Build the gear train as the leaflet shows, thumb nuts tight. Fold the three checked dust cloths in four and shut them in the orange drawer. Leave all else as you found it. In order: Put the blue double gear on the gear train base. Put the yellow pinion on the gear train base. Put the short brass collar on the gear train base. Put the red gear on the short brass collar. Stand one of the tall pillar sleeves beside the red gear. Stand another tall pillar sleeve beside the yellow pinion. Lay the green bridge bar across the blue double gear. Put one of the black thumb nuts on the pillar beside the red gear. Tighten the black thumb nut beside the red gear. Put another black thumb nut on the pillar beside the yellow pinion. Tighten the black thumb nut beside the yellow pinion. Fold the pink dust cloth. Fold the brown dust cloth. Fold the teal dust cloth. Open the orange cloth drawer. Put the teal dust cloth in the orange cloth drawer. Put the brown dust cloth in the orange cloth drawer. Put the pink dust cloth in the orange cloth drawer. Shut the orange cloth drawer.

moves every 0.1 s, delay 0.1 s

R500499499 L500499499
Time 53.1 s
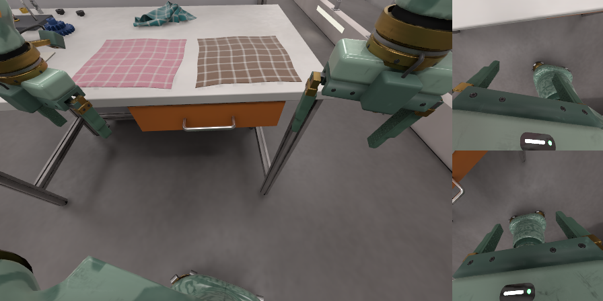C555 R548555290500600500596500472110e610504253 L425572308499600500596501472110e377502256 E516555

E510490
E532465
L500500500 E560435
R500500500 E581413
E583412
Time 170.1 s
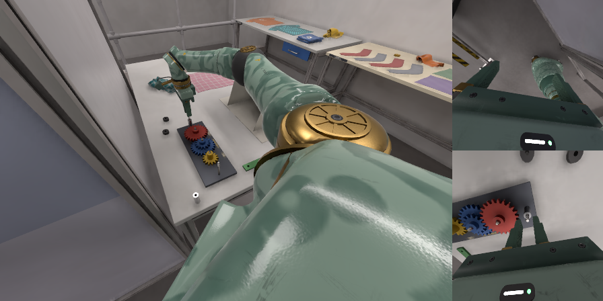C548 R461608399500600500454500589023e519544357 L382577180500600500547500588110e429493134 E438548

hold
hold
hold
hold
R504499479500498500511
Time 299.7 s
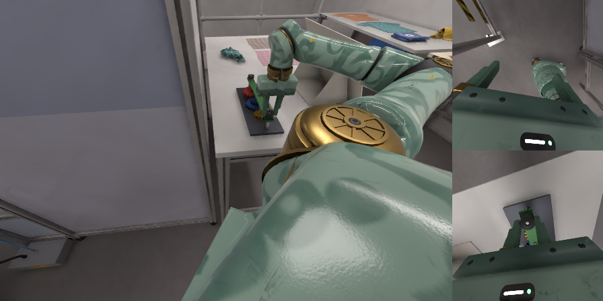C548 R541589367500600501400500509028e599542324 L391577175500600500547500588110e437491128 E438548

R500502498500545500500
R500502498500545500500e500513500
R500502498500546500500
R499502498500546500500
R499502498500545500500e499514500
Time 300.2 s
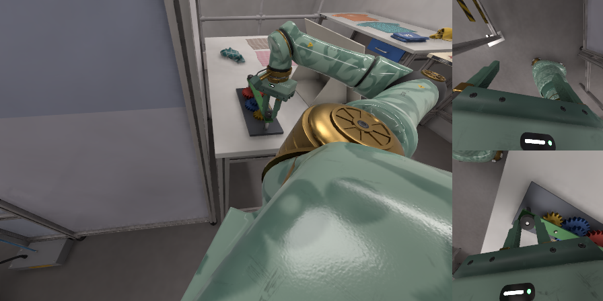C548 R541590367500600500439500579028e598548325 L391577175500600500547500588110e437492128 E438548

R499502498500545500500
R499502498500546501500
R499502499501546501500e501506498
R499502499501545500500e502501498
R499502499501545500500
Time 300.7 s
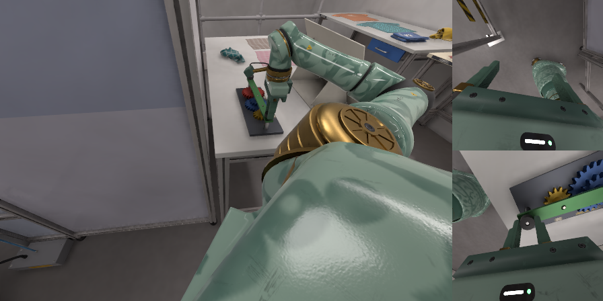C548 R541590367500600500516500599028e597552325 L391577175500600500547500588110e437492128 E438548

R499502499501543500500e499501500
R499501499501528500500
hold
hold
hold
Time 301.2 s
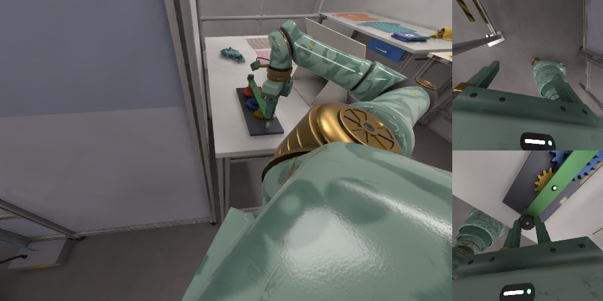C548 R541590367500600500554500584028e598551325 L391577175500600500547500588110e437491128 E438548

R499501500500500501515
R499501500500500501514
R499500500
hold
hold
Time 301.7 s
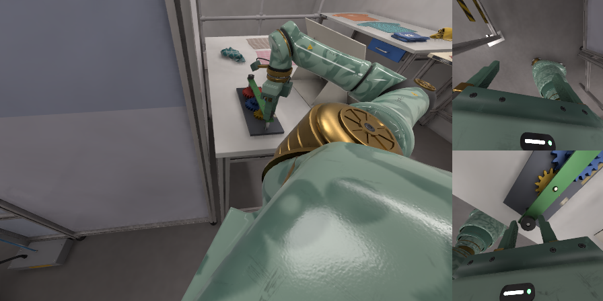C548 R541590367500600500554500584042e598552325 L391577175500600500547500588110e437491128 E438548

hold
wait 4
R501500500500479500500
R501500500500459500500
R500499499500449500500
R500499499500449500500e500488500
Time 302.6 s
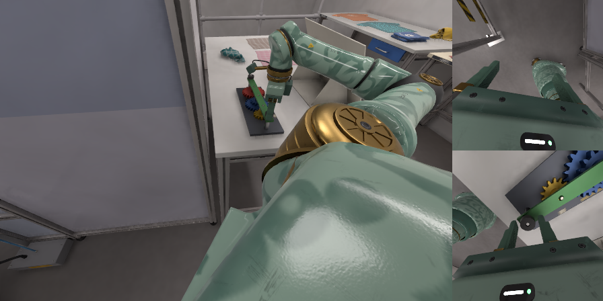C548 R541590367500600500509500600042e599547324 L391577175500600500547500588110e437491128 E438548

R500500500499449499500
R500500500499449500500
R500499500500448500500e503489498
R501499500500448500500
R501499500500449500500e502490498
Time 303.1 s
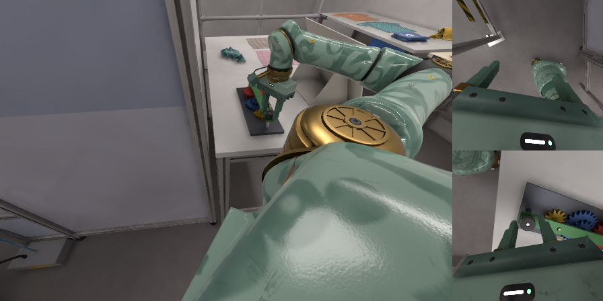C548 R541590367500600500425500566042e599541324 L391577175500600500547501588110e437491128 E438548

R500500500499449500500
R500500500499449500500e500491499
R500500500500449500500
R501500500500449500500
R501499499499449500500e500491499
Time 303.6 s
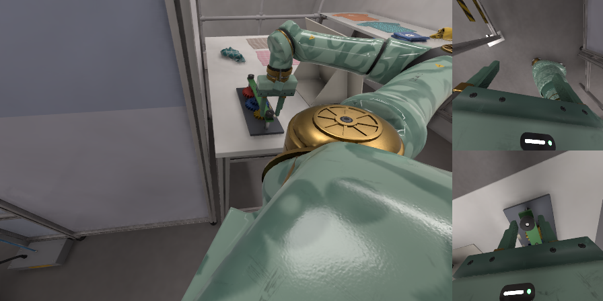C548 R541590367500600500402500479042e599535323 L391576175500600500547500588110e437491128 E438548

R501499499499449500500
R500499500500448500500
R500500500500448500500e499491499
R500500500499449500500
R500499500499449500500e499493500
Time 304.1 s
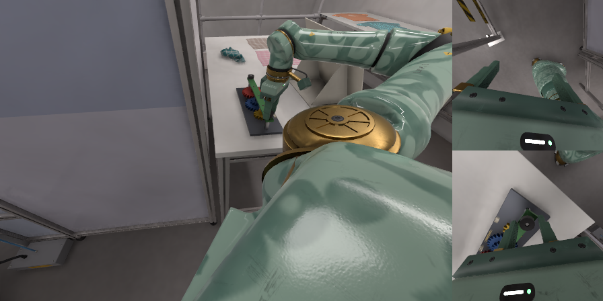C548 R541590367500600500459500409042e599530323 L391576175500600500547500588110e438491128 E438548

R501499500500449500500
R501500500500449500500
R500500500499449500500e498493500
R500499500499448500500
R500500500499448500500e499494500
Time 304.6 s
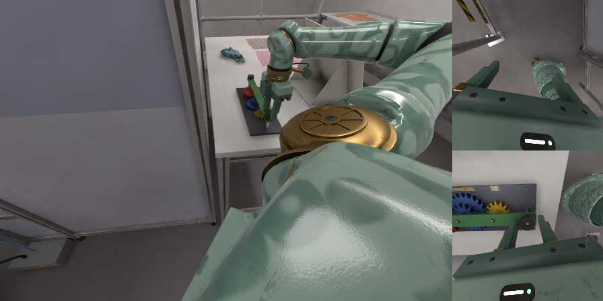C548 R541590367500600500549500413042e598525323 L391577175500600500547500588110e438491128 E438548

R500500499499449500500
R500500500500449500500
R501499500500449500500e498493499
R501499500499452500500
R501499500500469500500
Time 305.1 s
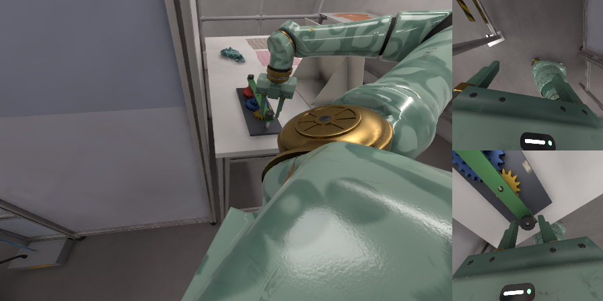C548 R541590367500600500599500486042e597522322 L391577175500600500547500588110e437491128 E438548

hold
hold
hold
R500500500500500500473
hold
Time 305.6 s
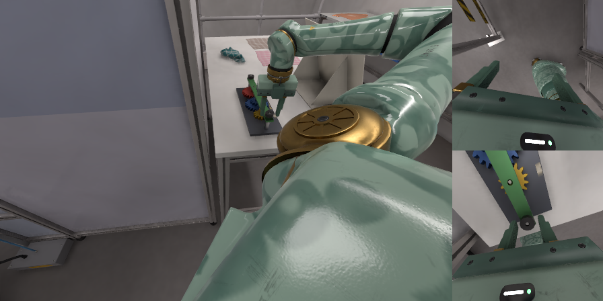C548 R541590367500600500600500496028e597521322 L391577175500600500547500588110e437491128 E438548

hold
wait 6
R500501499
R500501499500511500500
R500501499500531500500e501507501
R500501499500546500500
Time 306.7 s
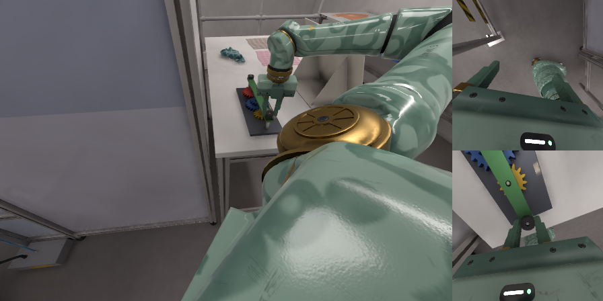C548 R541590367500600500597500477028e597522322 L391577175500600500547500588110e437491128 E438548

R500501499500552500500e502510501
R500501499500552500500
R500501499501552500500
R500501499501552500500e503509500
R500501499501552500500
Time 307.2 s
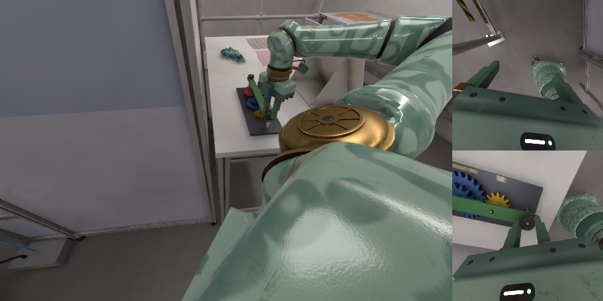C548 R541590367501600500540500408028e598526323 L391577175500600500547500588110e438491128 E438548

R500501499501552501500
R500501499501552501500e502511500
R500501499501552500500
R500501499501552500500
R500501499501552500500e502511500
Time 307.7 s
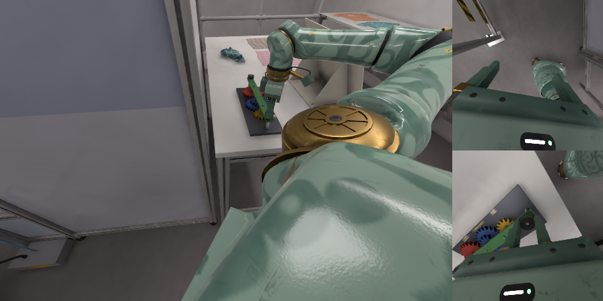C548 R541590367500600499450499413028e598530323 L391577175500600500547500588110e437491128 E438548

R500501499501553500500
R500501499501553500500e501511500
R500501499501552500500
R500501499501552500500e501512500
R500501499501552500500
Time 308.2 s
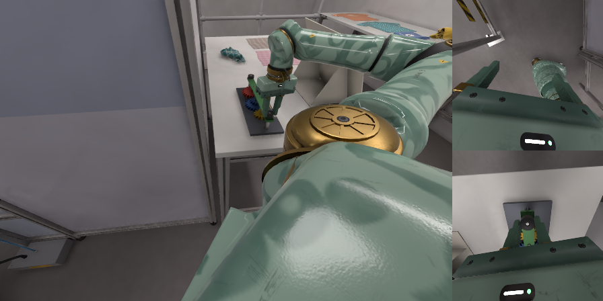C548 R541590367500600500401500489028e599536323 L391576175500600500547500588110e438491128 E438548

R500501499501552500500e500512501
R500501499501552500500
R500501499500552500500e500513501
R500501499500552500500
R500501499500552500500
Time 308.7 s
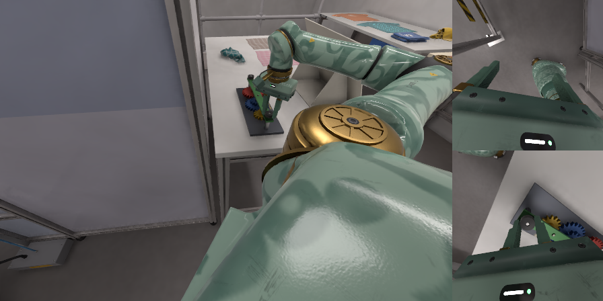C548 R541590367500600500432500574028e599542324 L391577175500600500547500588110e437491128 E438548

R500501499500552500500e500513500
R500501499501552500500
R500501499501552500500e498515501
R500501499501552500500
R500501499501552500500
